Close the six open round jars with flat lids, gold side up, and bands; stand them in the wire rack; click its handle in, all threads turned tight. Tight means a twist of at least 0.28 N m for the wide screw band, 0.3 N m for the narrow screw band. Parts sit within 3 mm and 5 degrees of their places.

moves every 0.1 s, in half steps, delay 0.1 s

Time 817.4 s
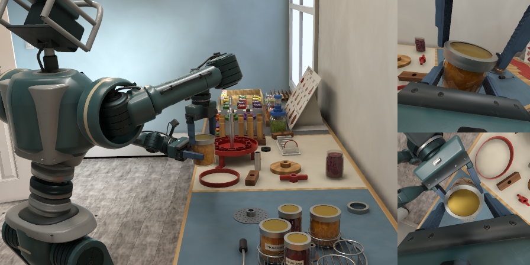C516 R497624643500600500560500580092e515553572 L503634642591508459459499409081e381609677

R500500500500406500500
R500500500500432500487
R498500499500464500500
R500500500500488500500
R500498500500498500492
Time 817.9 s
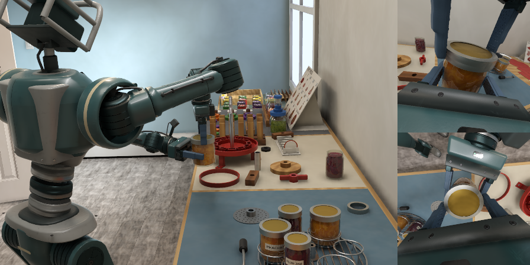C516 R497624643500600500490500600084e516556571 L503634642591508459459500409081e381609677

R500498500500504500500
R498500499500522500500e497490501
R500500500500548500504
R500500500500578500500
R500500500500600500500
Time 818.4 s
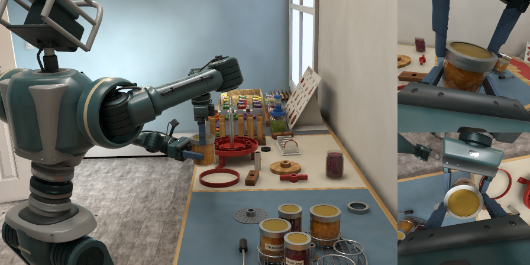C516 R497624643500600500506500600083e515554572 L503634642591509459459499409081e381609677

R500498500501608498500
R498498499501612498500e495484502
R498500499500612500500
R500500500500612500500
R500500500500612500500
